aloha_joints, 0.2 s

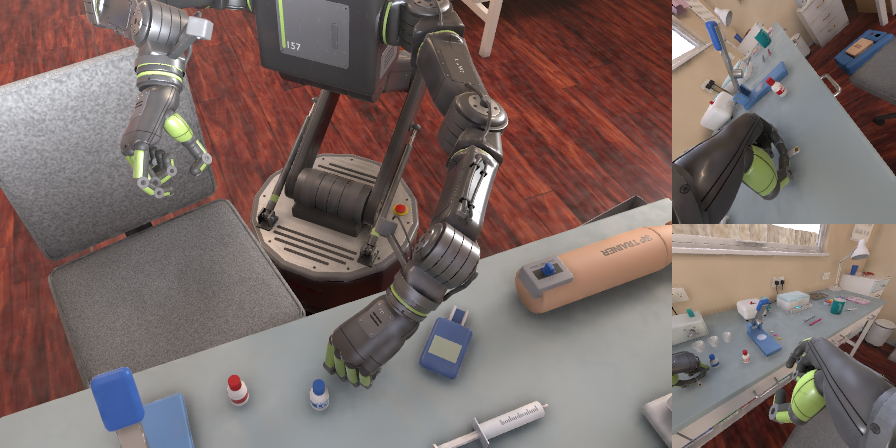R joints 107 13 -83 72 -112 61 -94, 636 70 184, 19 55 -81, 98 -17 11, 21, tips 17 22 106, 16 73 108, 6 44 74, -10 41 66, -22 40 59. L joints 89 35 -74 32 104 -61 -49, 709 352 1, 17 0 -99, -79 60 -13, 0, tips 18 -38 105, 20 -50 106, 6 -44 65, -10 -41 58, -22 -41 53. Torso joints 173. Camera 1031 474 720, -59 -27 -76, -41 91 -1
[1.553, 0.613, -1.299, 0.560, 1.817, -1.056, -0.848, 0.00, 0.018, -0.038, 0.105, 0.020, -0.050, 0.106, 0.006, -0.044, 0.065, -0.010, -0.041, 0.058, -0.022, -0.041, 0.053, 1.862, 0.227, -1.450, 1.252, -1.947, 1.067, -1.635, 0.22, 0.017, 0.022, 0.106, 0.016, 0.073, 0.108, 0.006, 0.044, 0.074, -0.010, 0.041, 0.066, -0.022, 0.040, 0.059, 0.173]

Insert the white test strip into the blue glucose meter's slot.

[1.569, 0.620, -1.298, 0.572, 1.809, -1.071, -0.833, 0.00, 0.018, -0.040, 0.104, 0.020, -0.048, 0.106, 0.006, -0.045, 0.064, -0.010, -0.041, 0.058, -0.021, -0.041, 0.053, 1.862, 0.228, -1.450, 1.253, -1.947, 1.067, -1.634, 0.22, 0.016, 0.021, 0.106, 0.016, 0.073, 0.108, 0.006, 0.044, 0.074, -0.010, 0.041, 0.066, -0.021, 0.040, 0.058, 0.173]
